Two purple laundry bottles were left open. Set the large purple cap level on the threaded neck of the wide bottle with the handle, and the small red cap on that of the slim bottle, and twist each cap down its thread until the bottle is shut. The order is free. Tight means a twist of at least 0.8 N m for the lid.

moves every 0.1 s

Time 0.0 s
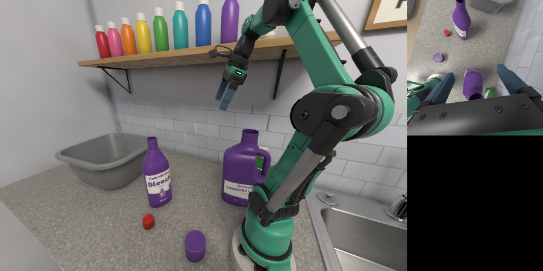C521 R513513352466592517494479598076

hold
R497504498501497500500
R491510496502493499500
R482520493508485498500
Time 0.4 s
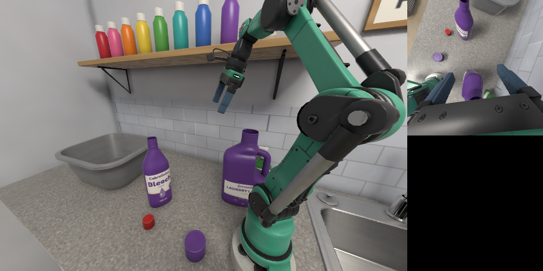C521 R510516351466592517487477596076

R472531490516478496500
R464540487524473495500
R459545486529470496484
R458545485526468497500
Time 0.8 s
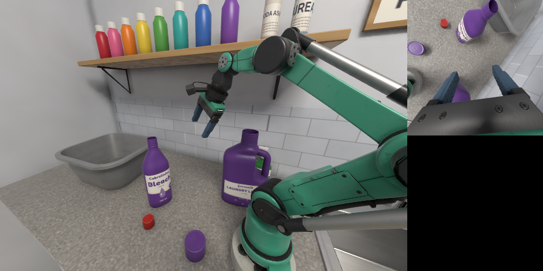C521 R495533345461585534450449570060

R457547482520466496500
R457546481514466495500
R457546481511466494500
R459547481509465491500
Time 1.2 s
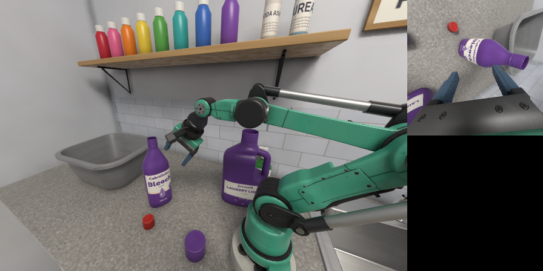C521 R477553338451582530422444526060

R459550481508464488500
R465547484504468483500
R474540487500473478500
R479535488497476474500
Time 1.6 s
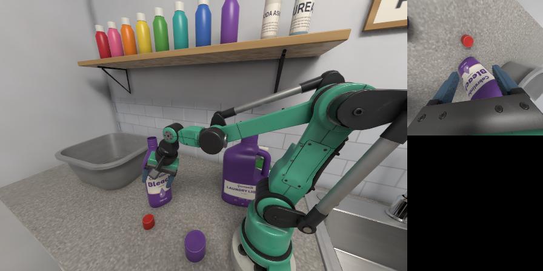C521 R464572331465593514407467485060

R482535489495476474500
R483538490495475475500
R485538492495475477500
R489532495497479484500
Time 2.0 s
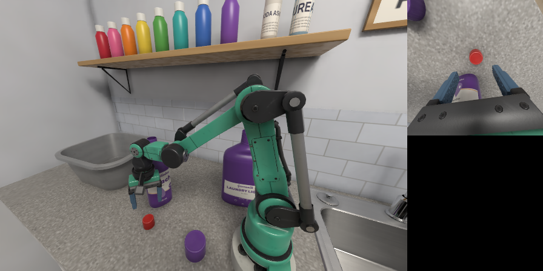C521 R457587327497600501411498454060

R494522497498486493500
R498511499499493498500
hold
hold
hold
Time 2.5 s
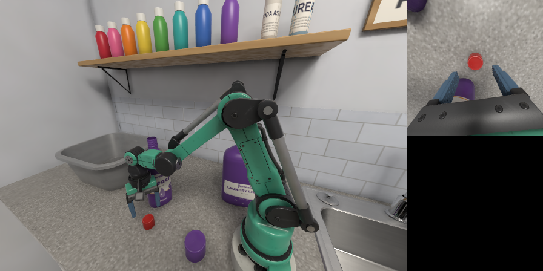C521 R456591327500600500416500446060

hold
R500508498
R501516496
R501523497
R501526499
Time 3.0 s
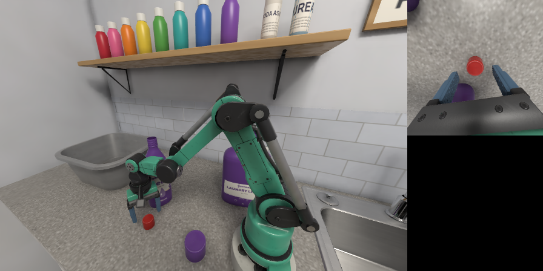C521 R456597326500600500416500446060

R501523499
R500517499
R500510500
hold
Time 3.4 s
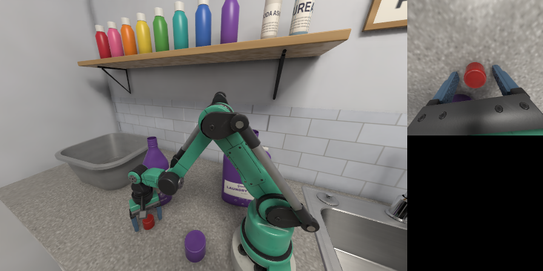C521 R456605325500600500416500446060

hold
R500500500500500500460
R500500500500500500460
R500500500500500500460
hold
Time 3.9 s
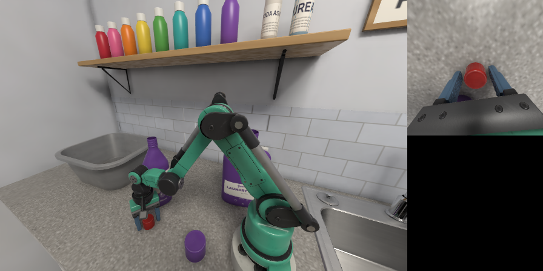C521 R456605326500600500416500446037

R500500500500500500460
R500500500500500500490
R500500500500500500490
R500500500500500500490
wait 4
R500492499500494500500
R500483498501486501500
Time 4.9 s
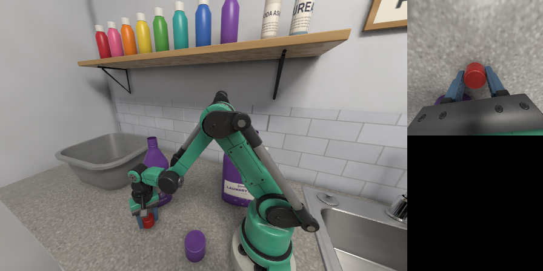C521 R456604325500600500418500443035

R500471496503476507500
R499462495506467513500
R498454495511461520500
R497451496516460525500
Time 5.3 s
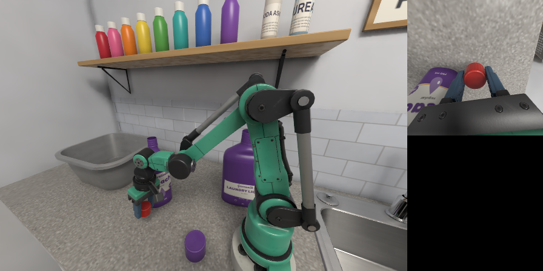C521 R456586323477597507456496410035

R496449499521460527500
R496447502525460524500
R496444505527459513500
R497442509527459501500
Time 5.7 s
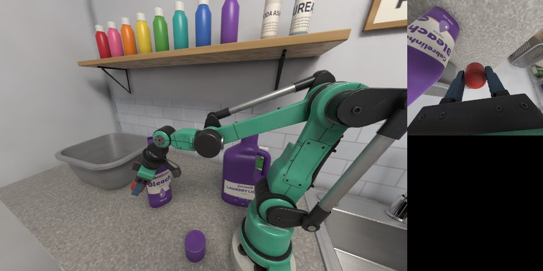C521 R455564324447584515512525404035

R499446513523460487500
R501450516518460476500
R502455518511461469500
R503459521505462467500
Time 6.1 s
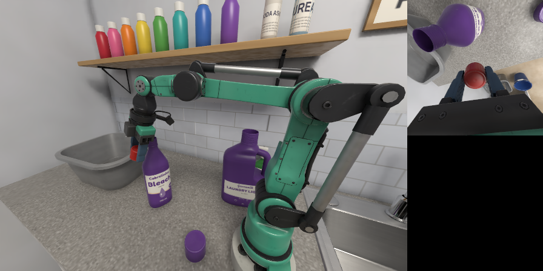C521 R455543331472596509571527435035

R504465524500463471500
R504471527497465477500
R503481525497472485500
R502491520499480492500
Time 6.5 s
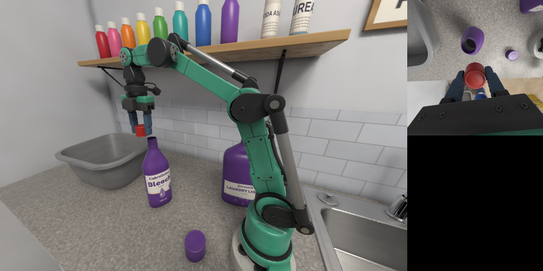C521 R457532341499600500596501473035

R501496513500489497500
R501499505500496499500
R500500501
hold
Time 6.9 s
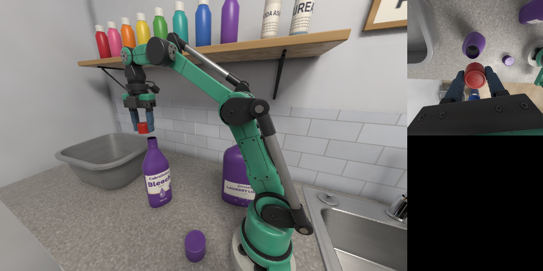C521 R457532343500600500598500480035

hold
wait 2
R501505507
R503510514
R504512517
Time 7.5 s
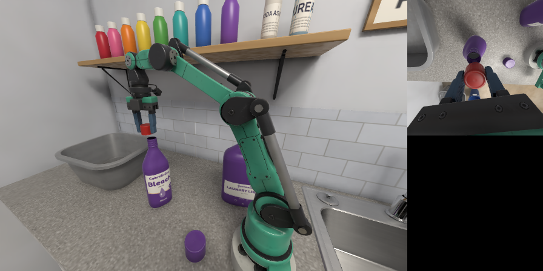C521 R457534346500600500598500480035

R503511515
R502510510
R501509504
R500509500
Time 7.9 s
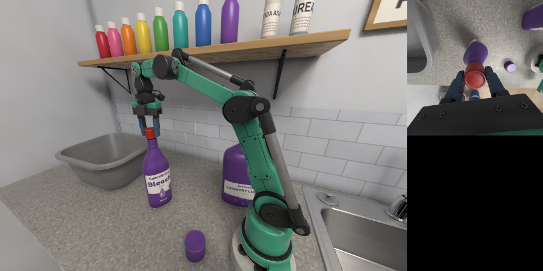C521 R458539350500600500598500480035

R500508499
R500506500
hold
R500500500
hold
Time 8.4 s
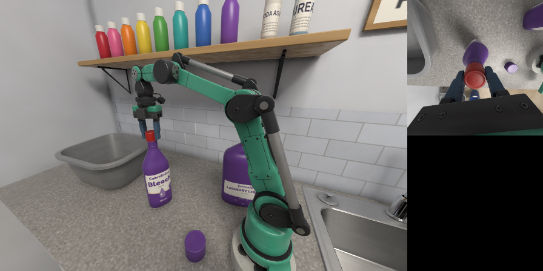C521 R458541350500600500598500480035

R500501500
R500506500
R500510500
R500511500
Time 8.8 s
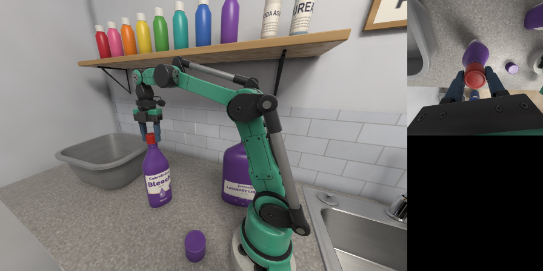C521 R458544350500600500598500480035

R500510500500501500500
R500506500500510500500
R500504500500522500500
R499504500500538500500
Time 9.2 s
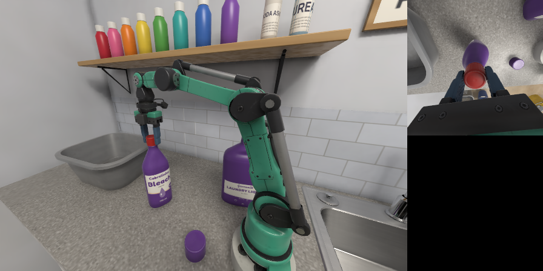C521 R458545350500600500591500459035

R499504500500550500500
R500504500499556500500
R500504500499557500500
R500504500500558500500
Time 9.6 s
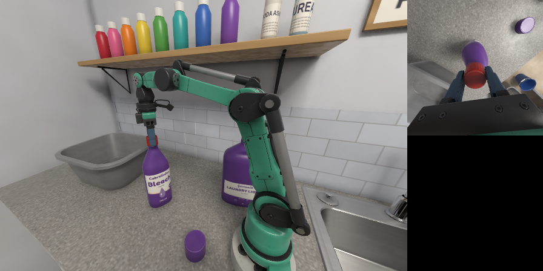C521 R458545350500600500535500406035

R500505500499558500500
R500505500499559500500
R500505500499558500500
R500505500499557500500
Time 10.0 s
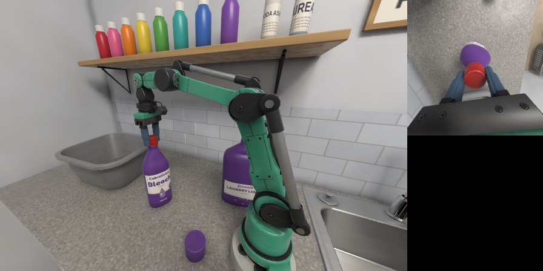C521 R458545350500600500454500411035

R500505500500558500500
R500505500500558500500
R500505500500559500500
R500505500500559501500
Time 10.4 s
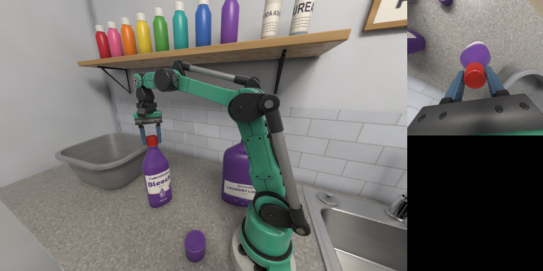C521 R458545350501600500403501474035

R500505500500559501500
R499505500500558500500
R499505500500559500500
R499505500500557501500
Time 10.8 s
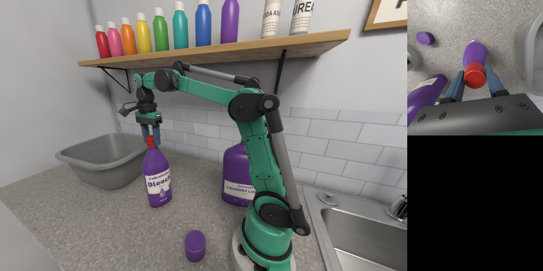C521 R459545350501600500411501545035

R500505500500558501500
R499505500500557500500
R499505500500556500500
R499505500501547500500
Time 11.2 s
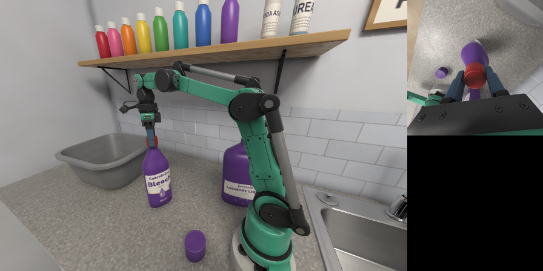C521 R459545350500600500472501596035

R500505499501533500500
R504503498500517500500
R510501497
R518501493500500500500
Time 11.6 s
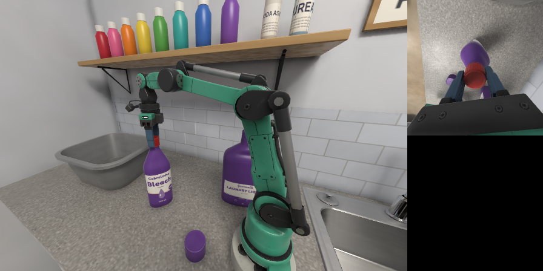C521 R461545349499600500502500600035

R527501489500497499500
R535501485500496498500
R540501483499496498500
R544501482499495499500
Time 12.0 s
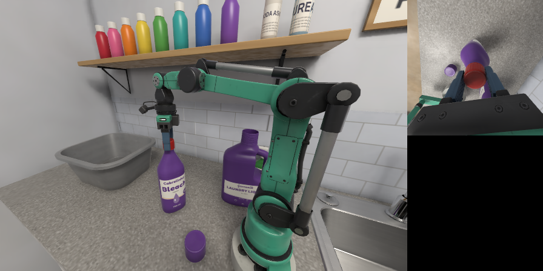C521 R476545343499600500496500600035

R544501482499495499500
R544501481500495499500
R544501481499496498500
R544501482499496499500
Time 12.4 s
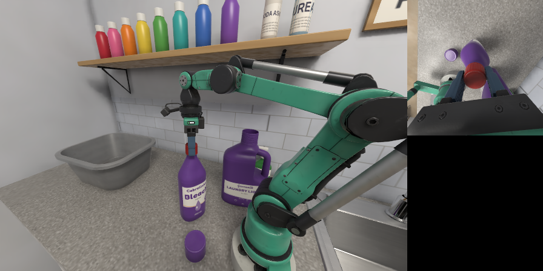C521 R494545335499600500489500599035

R543501482499495499500
R543501482500495499500
R543501481499495498500
R535501482498497499500
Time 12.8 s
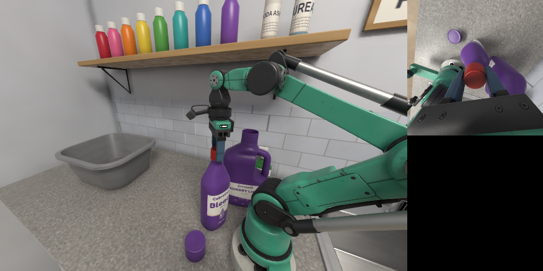C521 R512545328499600500482500598035

R528501481497498499500
R518502485496499499500
R511503489496500499500
R505505494
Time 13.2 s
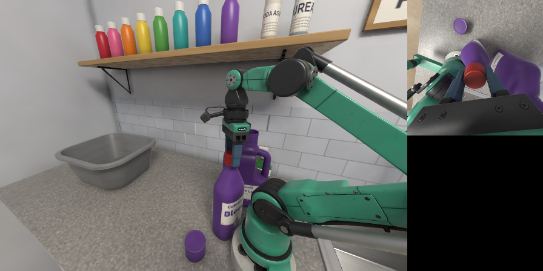C521 R519545323500600498481501598035

R502507497497502499500
R500507498497509499500
R500507499496518499500
R500500500500496500500
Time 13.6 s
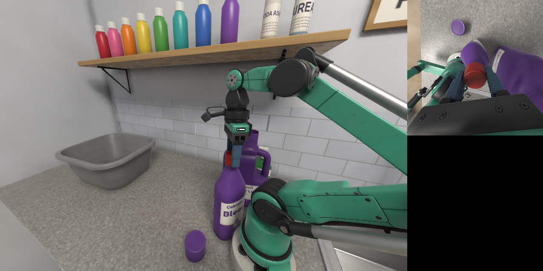C521 R519545323500600498493502600035

hold
hold
hold
hold
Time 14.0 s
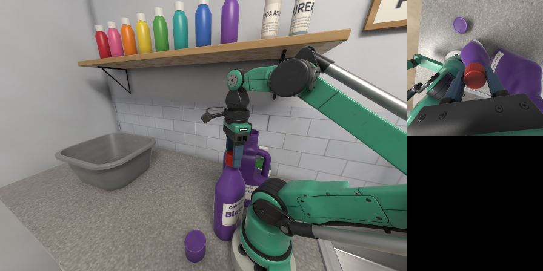C521 R519545323501600499482501598035

R499501500498500501500
R499503499497500500500
R499504499497500500500
R499505499497502501500
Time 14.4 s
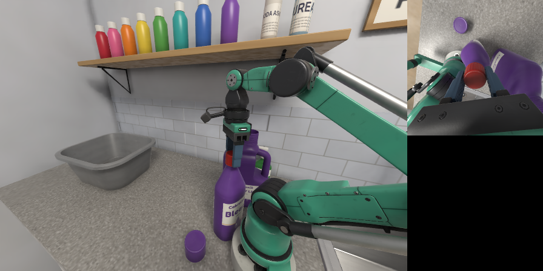C521 R519545323501600498482502598035

R499506498497509500500
R499506498497517500500
R500506499497522499500
R500506499496524499500
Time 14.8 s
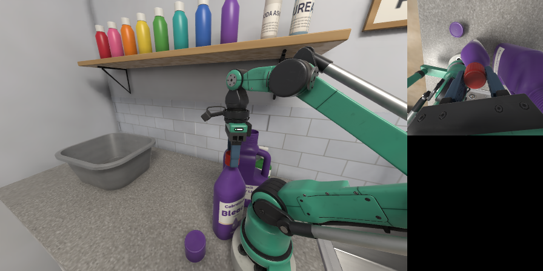C521 R519545323500600498502502600035

R500506498496524499500
R500506498496523499500
R500506498497523499500
R500506498497523499500
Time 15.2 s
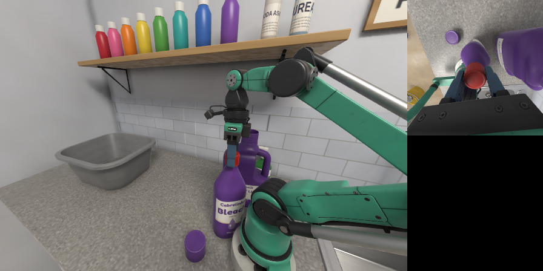C521 R519545323500600498538502592035

R500506498496523499500
R500506498496522499500
R500506497497516499500
hold
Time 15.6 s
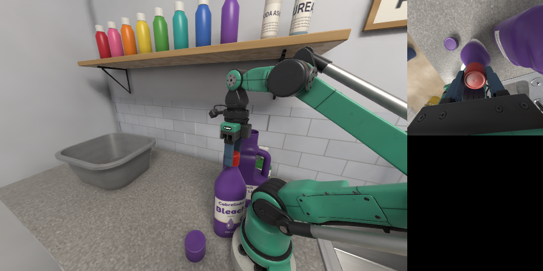C521 R519545323501600497559502581035

hold
hold
R499503499499501501500
R499500500502500501515
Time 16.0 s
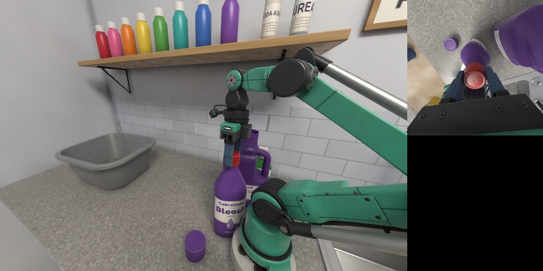C521 R519545323500600498559501581035

hold
R499499501
hold
hold
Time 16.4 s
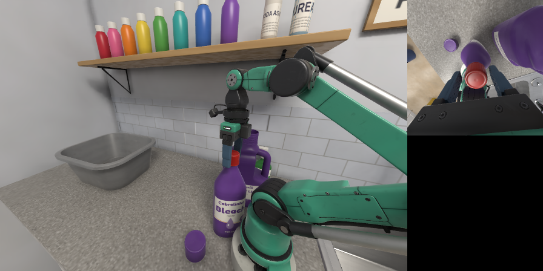C521 R519545323500600499559501581050

R500500500
R500500500500497500500
R500500500500484500500
R500500500500471500500
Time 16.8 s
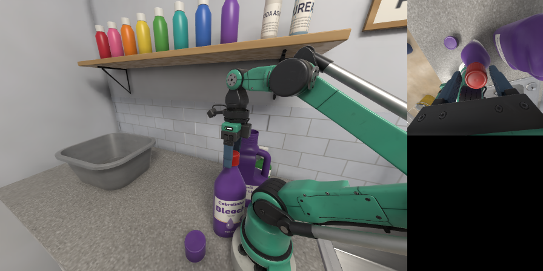C521 R519545323500600499551501586050

R500500500500464501500
R500500500500464501500
R500500500500477500500
hold
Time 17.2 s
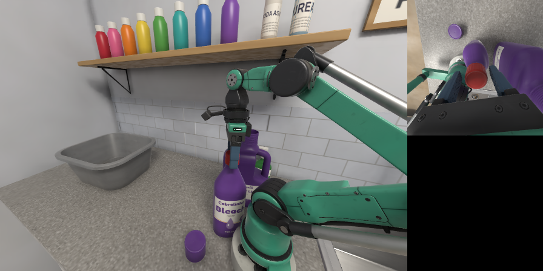C521 R519545323500600499507501600050

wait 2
R500500500500500500460
R500500500500500500460
R500500500500500500460
hold
R500500500500500500460
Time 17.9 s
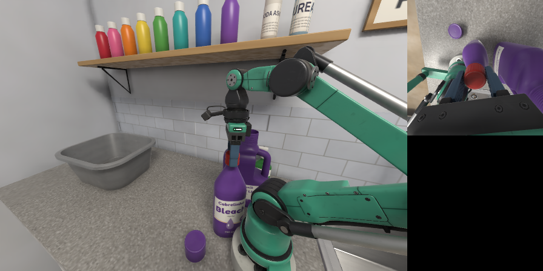C521 R519545323500600499507501600035

hold
R501501500499500500500
R502503499497500500500
R502504498497502500500
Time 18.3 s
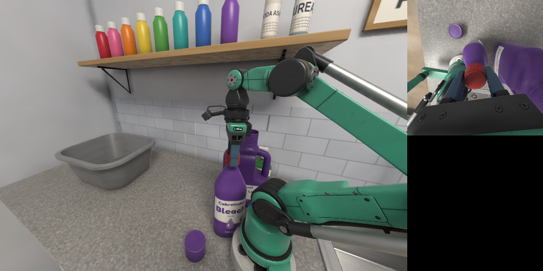C521 R519545323500600498507502600035

R501506498497505499500
R501506498496510499500
R501506498496517499500
R500506498496522499500
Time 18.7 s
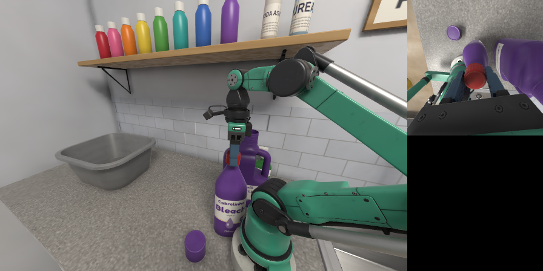C521 R519545323500600498520502598035

R499506497496524499500
R500506497496525499500
R500506497496526499500
R499506497495521499500
